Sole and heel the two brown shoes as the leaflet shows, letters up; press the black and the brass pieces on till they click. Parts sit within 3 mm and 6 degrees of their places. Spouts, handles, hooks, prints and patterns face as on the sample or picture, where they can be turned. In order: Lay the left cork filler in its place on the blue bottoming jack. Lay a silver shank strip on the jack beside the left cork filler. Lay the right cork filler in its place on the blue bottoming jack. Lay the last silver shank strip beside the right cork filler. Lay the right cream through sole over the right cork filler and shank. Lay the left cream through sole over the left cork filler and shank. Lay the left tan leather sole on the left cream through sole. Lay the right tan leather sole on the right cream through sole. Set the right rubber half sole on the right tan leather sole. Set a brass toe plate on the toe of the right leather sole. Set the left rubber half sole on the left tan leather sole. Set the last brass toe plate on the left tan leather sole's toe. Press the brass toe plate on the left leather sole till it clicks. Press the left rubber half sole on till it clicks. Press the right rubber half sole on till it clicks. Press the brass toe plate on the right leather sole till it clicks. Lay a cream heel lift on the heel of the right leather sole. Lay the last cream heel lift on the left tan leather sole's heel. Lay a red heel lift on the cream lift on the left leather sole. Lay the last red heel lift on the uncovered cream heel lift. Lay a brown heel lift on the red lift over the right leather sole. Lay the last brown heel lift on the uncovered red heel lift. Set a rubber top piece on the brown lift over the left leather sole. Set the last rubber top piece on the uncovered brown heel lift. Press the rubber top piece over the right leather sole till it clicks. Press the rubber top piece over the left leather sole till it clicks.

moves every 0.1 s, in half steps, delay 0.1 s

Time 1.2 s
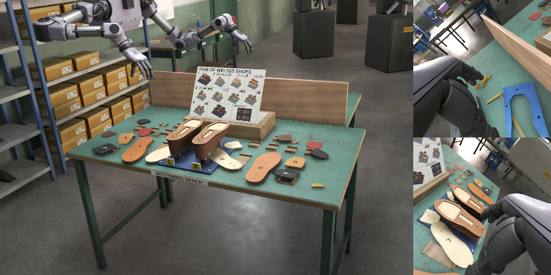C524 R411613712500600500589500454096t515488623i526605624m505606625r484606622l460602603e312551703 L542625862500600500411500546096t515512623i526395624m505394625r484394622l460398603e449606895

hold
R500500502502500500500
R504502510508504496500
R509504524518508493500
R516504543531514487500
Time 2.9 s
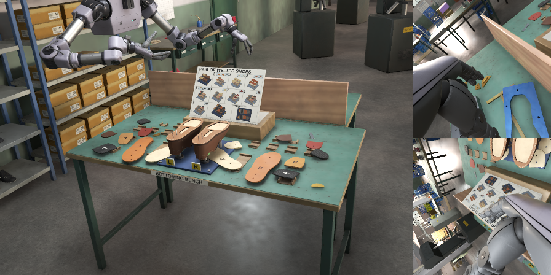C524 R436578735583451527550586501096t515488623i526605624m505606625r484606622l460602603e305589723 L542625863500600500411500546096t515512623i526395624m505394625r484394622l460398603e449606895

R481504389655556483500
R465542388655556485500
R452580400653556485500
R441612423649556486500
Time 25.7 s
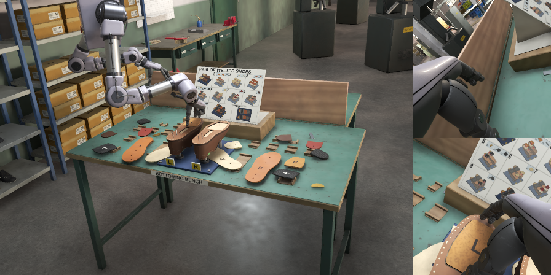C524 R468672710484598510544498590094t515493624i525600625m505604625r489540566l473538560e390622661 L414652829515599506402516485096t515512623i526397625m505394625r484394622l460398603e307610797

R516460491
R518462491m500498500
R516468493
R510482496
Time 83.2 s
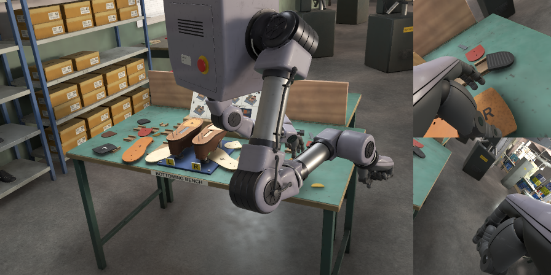C524 R607652497514599508571484569000t521545581i520547625m505543575r489540566l473537560e516609431 L585698641513599495453502412079t515500625i525406626m505406625r489460566l473462559e507621575

L504530496
L502518498
L500510500
hold
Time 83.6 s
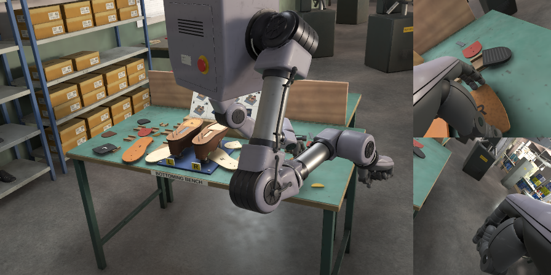C524 R607652497514599508571484569000t521545581i520547625m505543575r489540566l473537560e516609431 L587703640513599496455503411080t515501624i525406626m505407625r489460566l473462559e511620577

L496508496498500502500t500497500i500501500m500502501
Lt500494500i500504500m500505501
hold
Lt500493501i500504500
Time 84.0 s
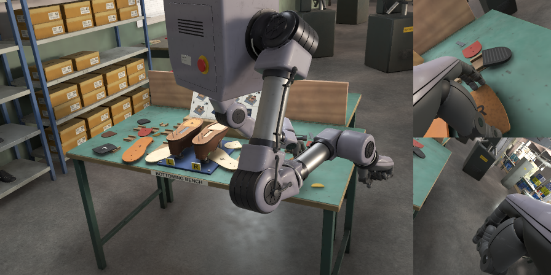C524 R607652498514599508571484569000t521545581i520547625m505543575r489540566l473537560e516609431 L587703640513599496455503411077t515500624i525408626m505408625r489460566l473462559e511620577

Lt500493500i500504500m500505500
Li500504500
Lt500499500i500504500m500501500
Li500504500
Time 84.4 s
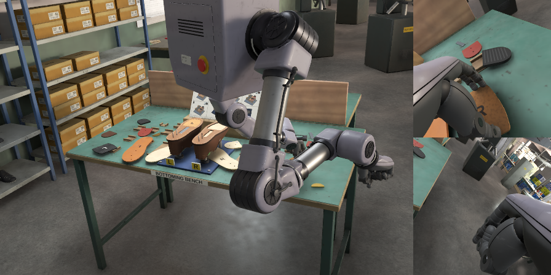C524 R607652497514599508571484569000t521545581i520547625m505543575r489540566l473537560e516609431 L587703640513599496455503411071t515497624i524414626m505408625r489460566l473462559e511620577

Li500504500m500501501
Li500505500
Li500505500
Li500505500
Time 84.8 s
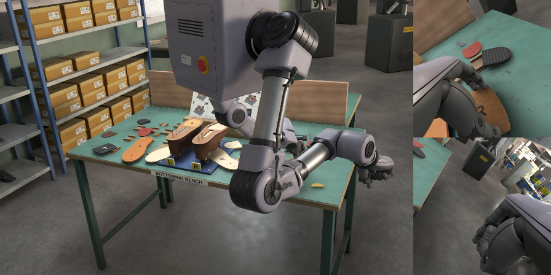C524 R607652497514599508571484569000t521545581i520547625m505543575r489540566l473537560e516609431 L587703640513599496455503411069t515497624i524418626m505408625r489460566l473462559e511620577

Li500505500
Li500505500
Li500505500
Li499506500
